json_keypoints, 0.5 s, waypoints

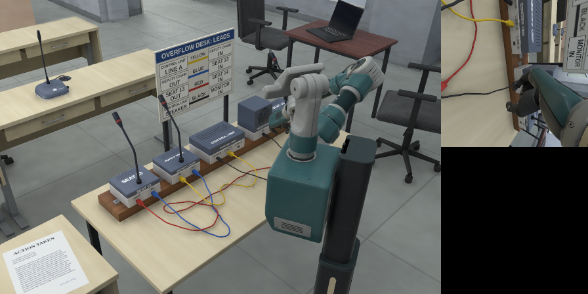R 262 -630 132, -12 -54 -84, 97 11 -21, 18, tips 15 24 124, 15 70 125, 6 43 74, -10 40 66, -21 39 60. Base. Camera -131 993 1128, 32 -77 -55, -92 -39 0
{"arm": {"points": [276.2, -565.3, 232.6, 243.8, -631.6, 136.1, 280.4, -627.5, 128.4], "thumb": [15.0, 24.0, 124.3], "index": [15.2, 70.0, 125.4], "middle": [6.3, 43.4, 74.2], "ring": [-10.0, 39.7, 66.0], "little": [-21.1, 38.8, 59.9]}, "base": [0.0, 0.0, 0.000]}

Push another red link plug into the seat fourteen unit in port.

{"arm": {"points": [285.3, -555.6, 227.3, 222.9, -602.0, 134.0, 255.8, -618.9, 127.9], "thumb": [14.6, 23.3, 124.0], "index": [14.5, 70.2, 125.3], "middle": [6.2, 43.5, 74.5], "ring": [-10.0, 39.8, 65.9], "little": [-20.8, 38.7, 60.0]}, "base": [0.1, 0.0, 0.000]}
